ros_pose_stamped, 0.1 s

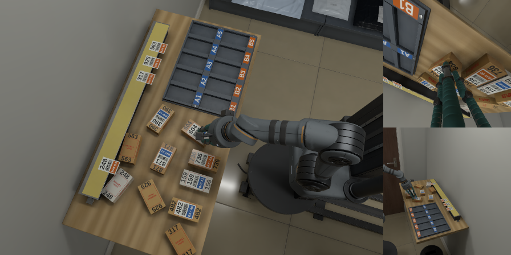R 501 25 0, 38 -21 -90, -79 44 -43, 30. Camera 516 374 1028, 3 -34 -94, -99 -10 0
pose: {position: {x: 0.5010, y: 0.0254, z: -0.0003}, orientation: {x: -0.492, y: 0.842, z: -0.192, w: 0.111}}
gripper: {position: 0.0296}

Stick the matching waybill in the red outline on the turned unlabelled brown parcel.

pose: {position: {x: 0.4980, y: 0.0273, z: 0.0018}, orientation: {x: -0.490, y: 0.840, z: -0.202, w: 0.118}}
